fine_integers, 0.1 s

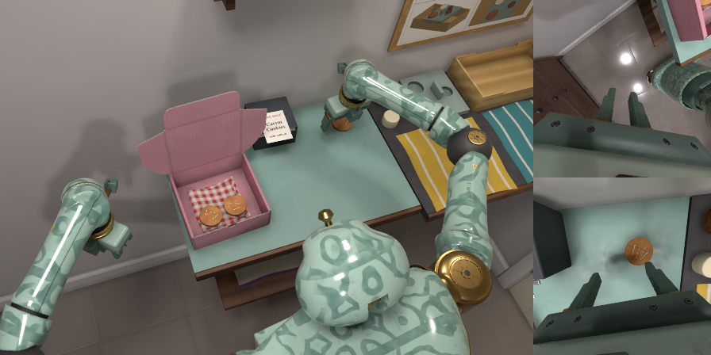R 643 -340 61, 16 0 -99, 3 -100 0, 78. L 499 320 135, 0 0 -100, -77 -64 0, 24. Base. Camera 2 253 1145, 44 -27 -86, -44 -90 5
64339,-34004,6137,-31280,-464,-2588,7771,49901,32005,13479,28456,-13272,50,2380,0,0,0

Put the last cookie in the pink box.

65874,-37099,5141,-31349,303,-2723,7771,49895,32018,13477,28458,-13273,43,2380,-2,-11,-3
